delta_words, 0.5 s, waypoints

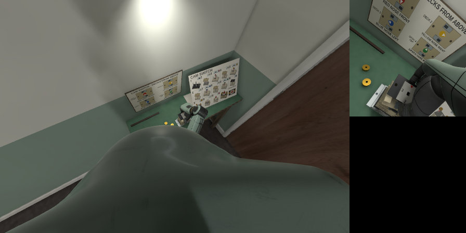R 80 866 452, 0 100 1, -49 -1 87, 26, tips 19 25 148, 20 88 149, 8 54 76, -13 52 67. Camera 965, 0 89 45, 100 0 0

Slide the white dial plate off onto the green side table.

R right 1 down 2 near 2 tipaway 0 close 15t502521495i503479495m500499501r500499500
